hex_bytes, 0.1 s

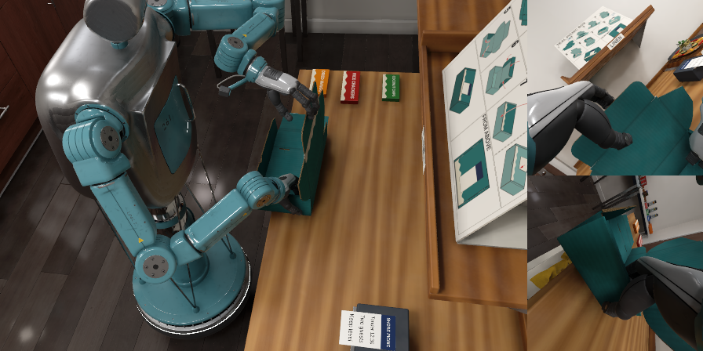R -8 1089 824, 46 88 -10, 22 0 98, 28, tips 15 26 124, 21 71 125, 4 68 125. L 6 851 918, 41 88 -22, -78 47 41, 54, tips 15 -12 124, 22 -82 125, 4 -82 125. Base. Camera 1977, -7 76 65, 100 10 0

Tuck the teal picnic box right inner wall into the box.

7FD7EE7FE800800800EA78008167FF8007ED8008007F07FF800800800800800800701800800800800800800800800800800800800
